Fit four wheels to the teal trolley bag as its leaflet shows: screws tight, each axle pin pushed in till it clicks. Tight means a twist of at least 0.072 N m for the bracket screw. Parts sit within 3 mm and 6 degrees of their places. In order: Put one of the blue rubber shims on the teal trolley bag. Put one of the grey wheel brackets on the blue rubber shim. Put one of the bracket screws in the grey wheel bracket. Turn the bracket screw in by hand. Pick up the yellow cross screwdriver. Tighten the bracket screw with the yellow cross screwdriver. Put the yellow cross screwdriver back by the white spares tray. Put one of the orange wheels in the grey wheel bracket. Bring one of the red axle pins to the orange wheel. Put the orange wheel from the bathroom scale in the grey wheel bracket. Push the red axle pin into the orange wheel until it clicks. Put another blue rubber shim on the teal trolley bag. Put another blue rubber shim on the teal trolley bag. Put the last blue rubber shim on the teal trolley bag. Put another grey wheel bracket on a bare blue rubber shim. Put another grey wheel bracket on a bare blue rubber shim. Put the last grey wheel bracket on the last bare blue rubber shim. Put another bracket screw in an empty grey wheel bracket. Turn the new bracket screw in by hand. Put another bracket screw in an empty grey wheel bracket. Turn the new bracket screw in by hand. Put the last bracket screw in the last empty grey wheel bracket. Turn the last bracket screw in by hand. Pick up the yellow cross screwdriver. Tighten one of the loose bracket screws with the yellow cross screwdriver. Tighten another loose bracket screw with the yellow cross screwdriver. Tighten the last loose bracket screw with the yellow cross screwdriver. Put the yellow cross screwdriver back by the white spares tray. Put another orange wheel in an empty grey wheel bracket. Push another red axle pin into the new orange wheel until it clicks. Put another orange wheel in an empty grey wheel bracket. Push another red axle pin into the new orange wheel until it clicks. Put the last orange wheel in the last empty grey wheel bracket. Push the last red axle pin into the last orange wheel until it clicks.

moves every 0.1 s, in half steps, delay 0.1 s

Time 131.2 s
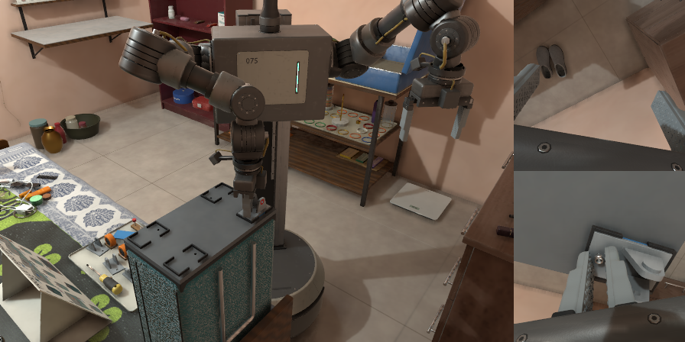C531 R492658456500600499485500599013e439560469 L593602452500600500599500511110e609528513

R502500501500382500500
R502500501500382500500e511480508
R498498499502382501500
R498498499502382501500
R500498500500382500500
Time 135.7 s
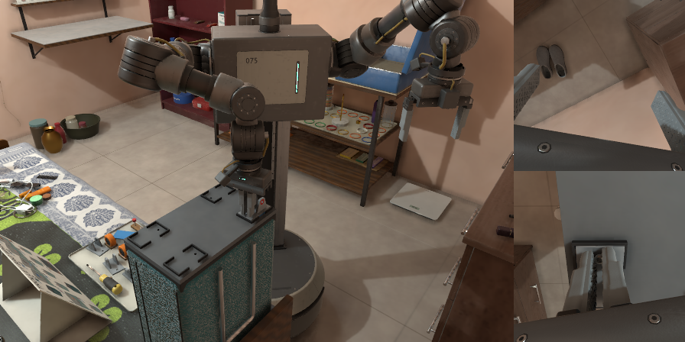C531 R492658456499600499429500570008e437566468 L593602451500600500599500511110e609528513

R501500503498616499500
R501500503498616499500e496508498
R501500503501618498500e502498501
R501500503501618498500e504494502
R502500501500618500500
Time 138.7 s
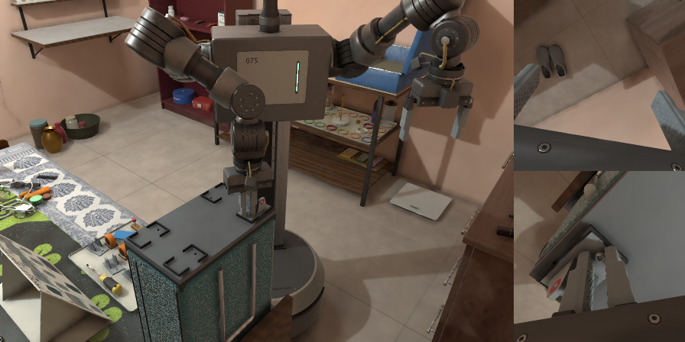C531 R492658456499600499414499449013e443553472 L593602452500600500599500511110e609528513

R502500501502384501500
R500500500502382501500e496510495
R500498500500382500500
R499500502500380500500
R500500500500380500500e498502499
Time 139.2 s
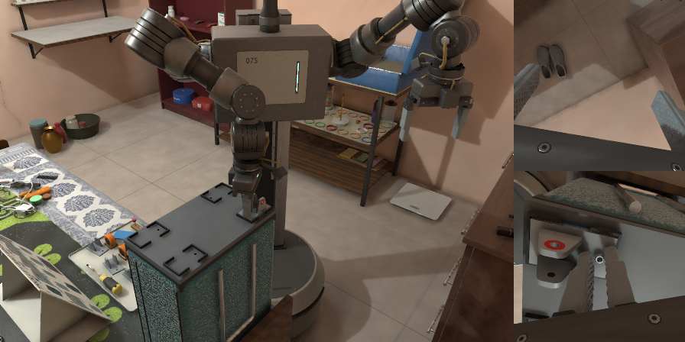C531 R492658456500600500498500400013e443553472 L593602451500600500599500511110e609528513

R500500500502382501500
R500500500502382501500e498504499
R498500499500382500500e500500500
R499500502500384500500
R500500500500390500500
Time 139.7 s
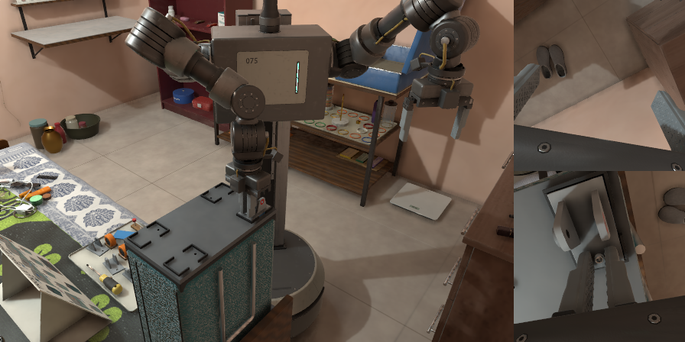C531 R492658456500600500585500447013e443553472 L593602451500600500599500511110e609528513

R502498501500428500500
R500500500500470500500
hold
R500500500
hold
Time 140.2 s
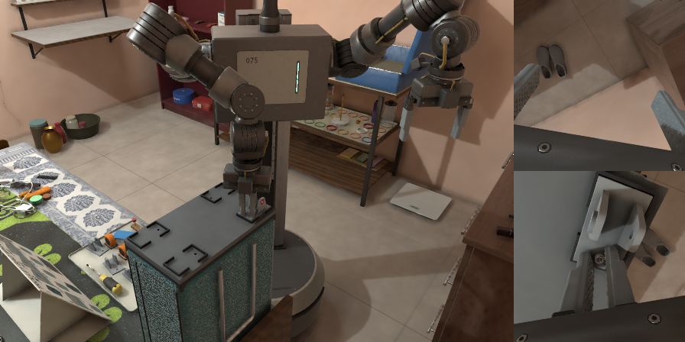C531 R492658456500600499599500487013e444552473 L593602451500600500599500511110e609528513

R500498500500524500487
R500500500500568500500
R500500500500602500500
R499500502500616500500
R500500500500618500500
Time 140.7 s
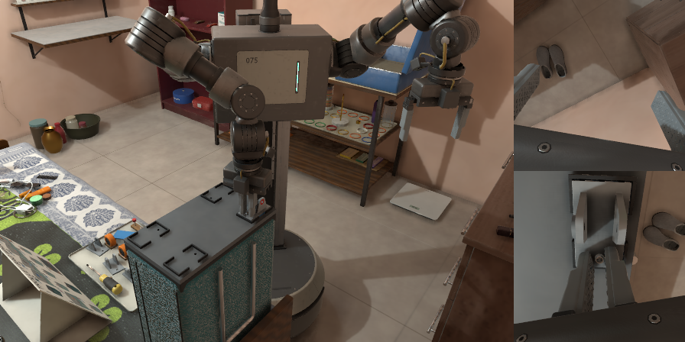C531 R492658456499600500575500433013e442555471 L593602451500600500599500511110e609528513

R500500500500618500500e490518493
R500500500498618499500
R499500502498618499500
R499500502500616500500
R499500502500616500500e494516494
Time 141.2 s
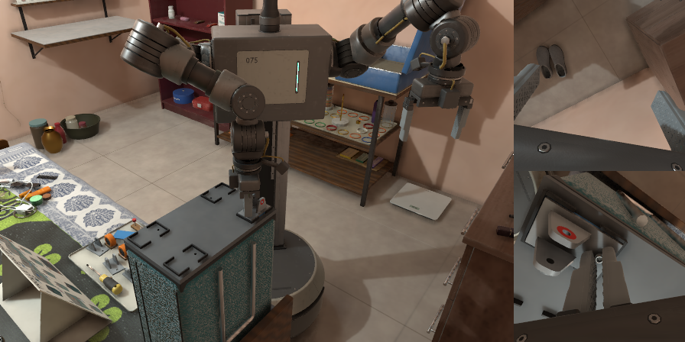C531 R492658456500600499491499400008e439560469 L593602451500600500599500511110e609528513

R499500502500618500500
R499500502498618499500
R499500502500618500500
R499500502500616500500
R499500502500618500500e497514496
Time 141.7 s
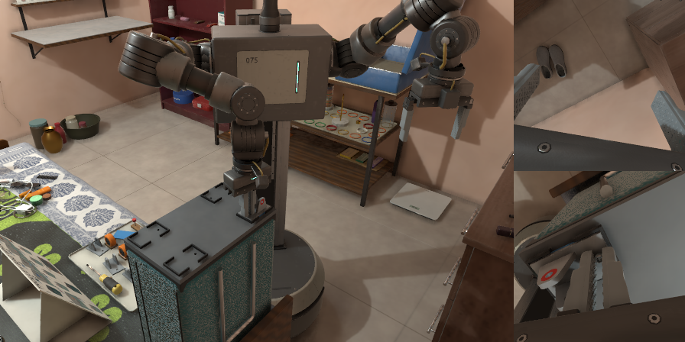C531 R492658456500600500410499456008e437565468 L593602451500600500599500511110e609528513

R499500502498618499500
R499500502500618500500e502496501
R499500502500616500500
R499500502500618500500e500500500
R499500502500618500500e504494502
